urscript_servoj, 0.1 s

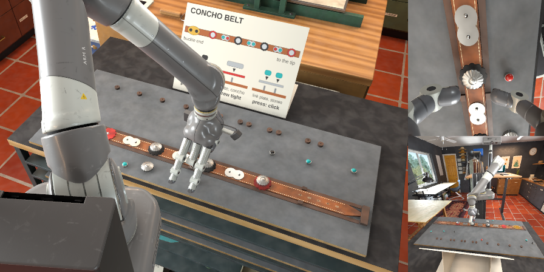R joints -23 46 -57 129 52 49 113, 422 -183 61, 0 0 -100, -90 44 0, 40, tips 0 -33 158, 30 123 159, 0 30 160, -30 125 157. Torso joints 829. Base. Camera -344 -231 958, 69 5 -73, 7 -100 1
servoj([-0.3970, 0.7986, -0.9914, 2.2558, 0.8993, 0.8509, 1.9639])
rq_move(188)
set_thumb([0.000, -0.033, 0.158])
set_index([0.030, 0.123, 0.159])
set_middle([0.000, 0.030, 0.160])
set_ring([-0.030, 0.125, 0.157])
set_torso([0.829])
set_base([0.000, 0.000, 0.0000])

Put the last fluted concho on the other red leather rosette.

servoj([-0.4684, 0.7194, -1.0019, 2.2932, 0.8259, 0.8180, 1.8770])
set_index([0.030, 0.125, 0.156])
set_base([0.000, 0.000, 0.0001])
